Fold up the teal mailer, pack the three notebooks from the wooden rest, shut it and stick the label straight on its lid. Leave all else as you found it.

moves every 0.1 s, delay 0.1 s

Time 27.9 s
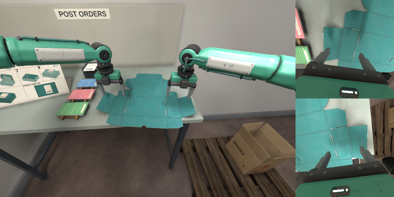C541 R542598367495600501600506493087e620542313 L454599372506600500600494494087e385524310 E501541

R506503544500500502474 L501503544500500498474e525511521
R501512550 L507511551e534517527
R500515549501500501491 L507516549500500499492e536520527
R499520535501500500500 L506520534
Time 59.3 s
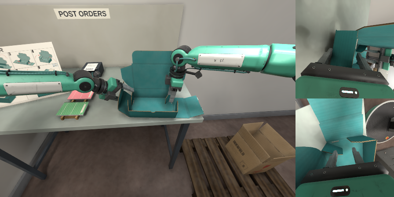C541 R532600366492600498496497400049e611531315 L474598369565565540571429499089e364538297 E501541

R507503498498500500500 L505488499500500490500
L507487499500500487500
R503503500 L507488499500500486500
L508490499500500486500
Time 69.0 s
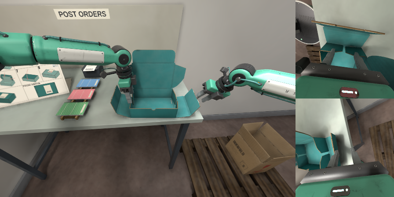C541 R567601367458584534589545500056e651549279 L478600366509600501502499600064e397523317 E501541

R474483502500500515500e498502504
R481489501500500511500
hold
hold
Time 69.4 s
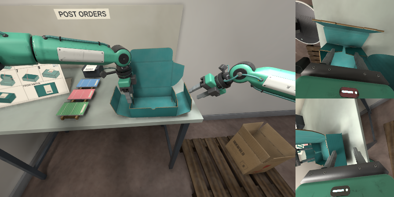C541 R560596368446577534582557500056e651550280 L478600366509600500502500600065e397523317 E501541

hold
R489503501500500503506
R478505502500499506500
R468505501501500509500
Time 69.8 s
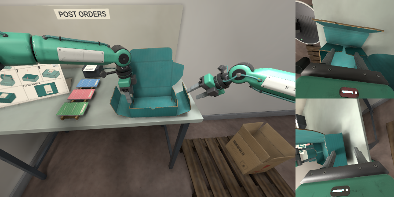C541 R557597368444575534580560500061e651550281 L478600366509600500502499600065e397523317 E501541

R464503500502501510492
R461502498503503509500e491502515
R462503498504504506500e490497516
R475502498
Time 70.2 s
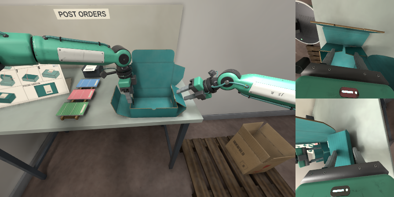C541 R541599368435565539571570500054e646552287 L478601366509600500502499600064e397523317 E501541

hold
R499500499500500500500
hold
hold
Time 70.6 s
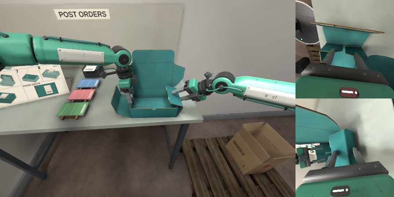C541 R539599368435564540570571500054e646552288 L478601366509600500502499600064e397523317 E501541

hold
R491500504502500493488
R485501507503501486500
R487502507504502483500
R494504503505502484494
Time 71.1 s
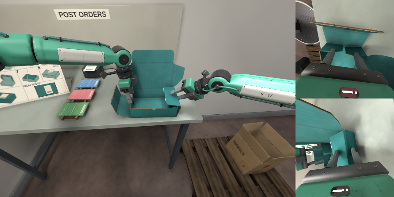C541 R535599370443571542578562501042e640547295 L478601366509600500502499600064e397523317 E501541

R498505500505503485500
R498506499505503485500e484485514
R499506500504502485500e483485514
R499507500504502485495 Le504500502
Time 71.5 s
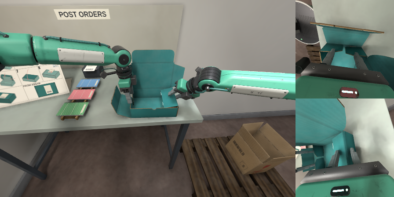C541 R534600371461578549590544502037e635541300 L478600366509600501502499600064e397523317 E501541

R500508500505502485500
R499509499505501486500
R499512499505501486500
R500513499505501485493
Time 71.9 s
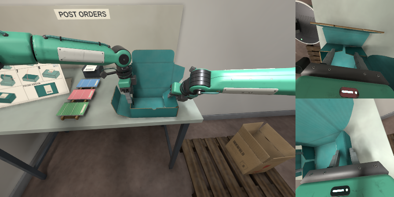C541 R535603371476580555596527502033e630538304 L478600366509600500502499600064e397522317 E501541

R501514499503501486500
R500514499501500488490
R502510500499500491490
R503508500499499493490
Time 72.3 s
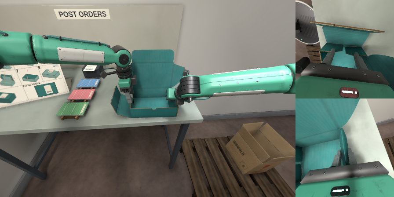C541 R535607371494580560600506502020e621535310 L478600366509600501502499600064e397522317 E501541

R504506500499500496490
R504505500499500498500
R504508500499500499500
R503512499
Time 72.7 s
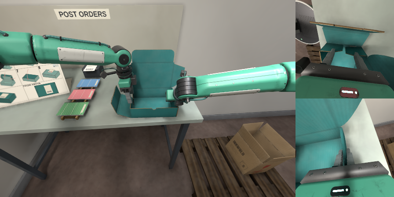C541 R536608371498580559600501502013e621534311 L478600366509600501502499600064e397522317 E501541

R502516499499500499496
R502517499
R501515499
hold
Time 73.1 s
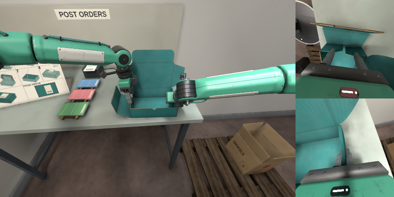C541 R537611371499580560600500502010e621537311 L478600366509600501502499600064e397522318 E501541

hold
hold
hold
R501508500500500500496
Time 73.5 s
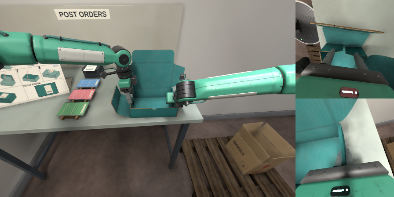C541 R537612371499581559600500502009e620537312 L478601366509600501502499600064e397522318 E501541

R501508500500500500508
R501511501 L500505499
R501516502 L502505499
R501518502 L503505499
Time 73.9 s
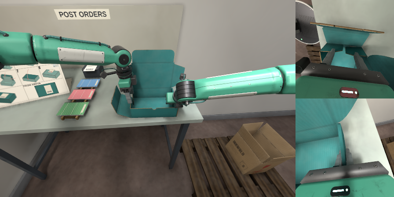C541 R537612371499581559600500502009e620537312 L478601366509600501502499600064e397522318 E501541

R501520503 L504504499499500501500
R501520503502500500500e498509504 L504503499
R502520503 L503502499
R502520504504500498500
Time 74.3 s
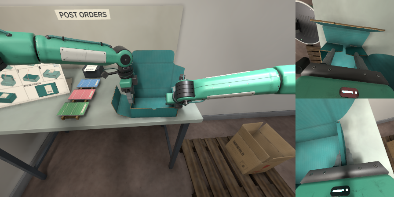C541 R537613371499583556600500502010e619536313 L479600367509600500502499600064e399522319 E501541

R503519504505500496500
R504517504505500496500 L500500500
R504515504505500495500 L500497500
R503512504505500497500 L499492499
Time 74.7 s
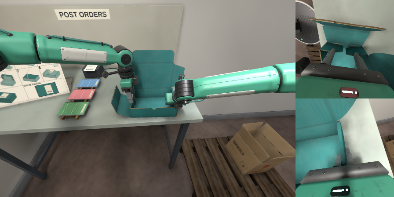C541 R537613371500583555600498502010e619536313 L479600367508600500502500600064e399522319 E501541

R502508504505500500500 L498486498
R501505504505500502500 L495481495
R500503504505500502500 L492477492
R500503503504499502500 L493482493
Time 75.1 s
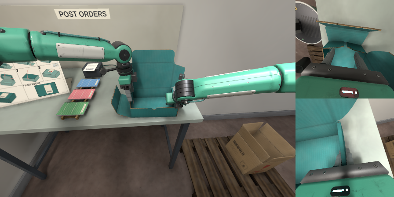C541 R537613370500583556600499503010e620536312 L478595365509600500502500600064e397520316 E501541

R501503503 L496491497
L500498499
R501504502502500500500
hold
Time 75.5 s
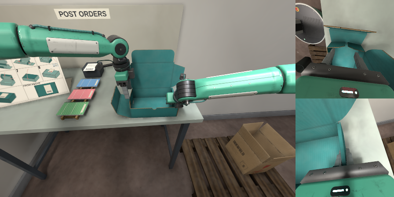C541 R537612370498582558600500503010e621536311 L476590363509600500502500600064e395518314 E501541

L500500499500500500490
L493493497502503500500
L482481493504507499500e481493485
L472479496508515498500e470497480
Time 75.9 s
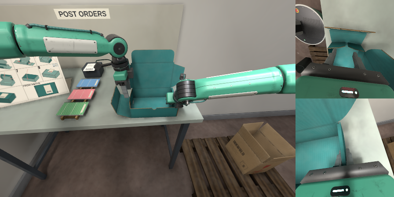C541 R537613370498582558600500503010e620536311 L473587362509600502507497600054e391517311 E501541

L467486506512524497496e465507480
R496504502502501500500 L464494514514529497500e462516480
R490504505502504500500 L464496516514530497500e463520480
R484504506502506500500 L465496515515530496500e465522479
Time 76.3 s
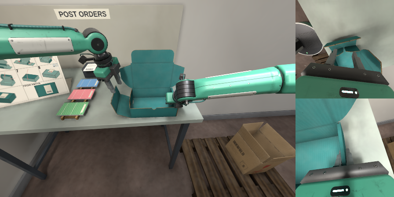C541 R536613371498582558600500503010e620536312 L461583365515598514538481591050e380519304 E501541

R483504506502507500500 L466496515515530496500
R483504506502507500500 L468498515515529496500
R483504506502507500500 L471501515516529496500
R487504504502505500500 L474506515516529496500
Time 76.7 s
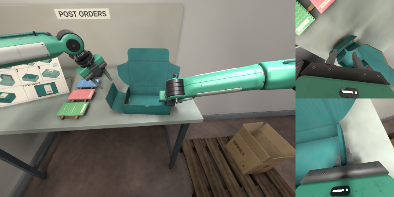C541 R528612374505582557600500492010e610536318 L445582372531591526572459556050e363532293 E501541

R494504502 L477510515517529496500e482525486
L482515515517529496500
L485521515517529496500
L491529513514525496500
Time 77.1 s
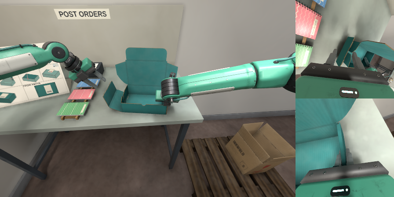C541 R527613374505582557600500491010e608537319 L438588378546584530584448517050e357541288 E501541

L499536508510517497500
L503531504506510498500
L503515501
Le501497501
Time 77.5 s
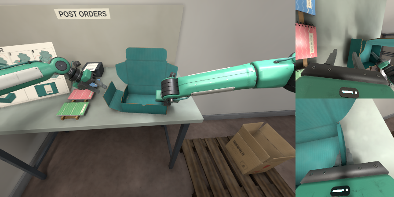C541 R527613374505582557600500491010e608536319 L437601381556578528582444491050e355552288 E501541

hold
hold
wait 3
L502499499
hold
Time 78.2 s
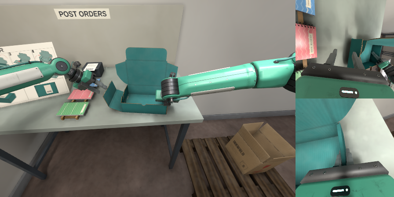C541 R527612374505582558600500490010e608536319 L437601381556578528582444492050e355550288 E501541

hold
hold
L506501496500498500500
L512502492500497500506
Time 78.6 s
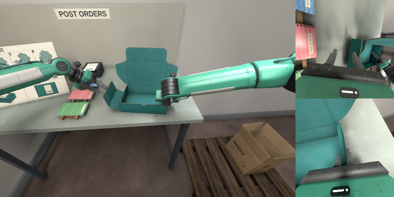C541 R527612374505582558600500490010e608536319 L437600381556578528582444492050e355550288 E501541

L518499492500497499500
L522494496500499498506
L527492497500500496500
L530493497500500494500
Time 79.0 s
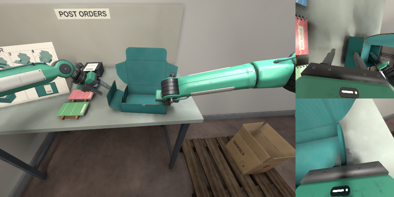C541 R527612374505582558600500490010e608536319 L443600379556577530582443495062e356549289 E501541

L532496497500500491500
L535499497501499489492e507504510
L538501496502497491500e509501512
L536503495503496494500e510500513
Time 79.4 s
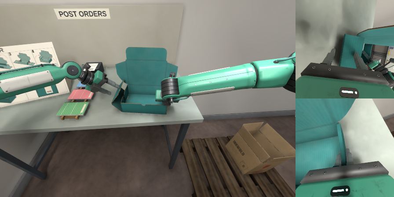C541 R527612374506582558600500490010e608536319 L456598378565570531574433495055e359550293 E501541

L524502496503498496500e507500509
L510502498e503501504
Le502501502
hold
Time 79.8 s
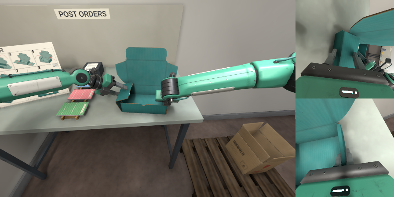C541 R527612374505582558600500490010e608536319 L466599377568564536570429495054e361550296 E501541

hold
hold
L508499501502498507488
L514500503504497514500
